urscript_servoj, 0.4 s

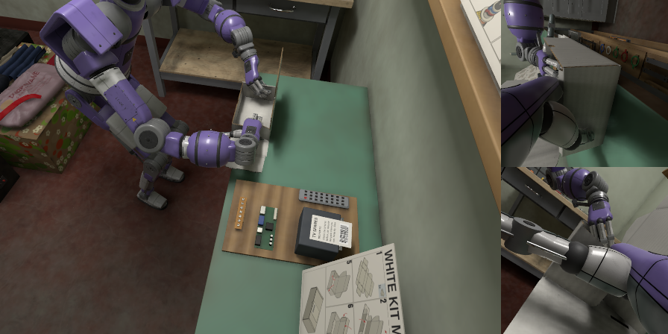R joints 74 17 -33 59 97 -83 -87, 530 -14 746, -7 46 -88, -17 87 47, 89, tips 122 2 32, 21 104 125, 5 107 125, -12 107 121. L joints 44 54 -27 123 49 -44 -60, 517 182 799, 75 12 -66, -8 99 8, 6, tips 17 -44 124, 21 -66 125, 4 -64 123, -12 -65 121. Torso joints 341. Base. Camera 792 -788 1674, -18 56 -81, 93 37 5
servoj([1.2841, 0.2883, -0.5803, 1.0373, 1.6990, -1.4542, -1.5252]) # right
rq_move(20) # right
set_thumb([0.122, 0.002, 0.032]) # right
set_index([0.021, 0.104, 0.125]) # right
set_middle([0.005, 0.107, 0.125]) # right
set_ring([-0.012, 0.107, 0.121]) # right
servoj([0.7662, 0.9450, -0.4792, 2.1399, 0.8484, -0.7649, -1.0516]) # left
rq_move(238) # left
set_thumb([0.017, -0.044, 0.124]) # left
set_index([0.021, -0.066, 0.125]) # left
set_middle([0.004, -0.064, 0.123]) # left
set_ring([-0.012, -0.065, 0.121]) # left
set_torso([0.341])
set_base([0.000, 0.000, 0.0000])

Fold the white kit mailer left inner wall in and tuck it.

servoj([1.2851, 0.2804, -0.5904, 1.0123, 1.6857, -1.4517, -1.5320]) # right
rq_move(59) # right
set_thumb([0.122, 0.000, 0.032]) # right
set_index([0.021, 0.099, 0.126]) # right
set_middle([0.005, 0.104, 0.125]) # right
servoj([0.7168, 0.8995, -0.4862, 2.1737, 0.6270, -0.7684, -1.0336]) # left
rq_move(255) # left
set_thumb([0.015, -0.051, 0.121]) # left
set_index([0.021, -0.065, 0.125]) # left
set_middle([0.004, -0.064, 0.124]) # left
set_ring([-0.012, -0.066, 0.121]) # left
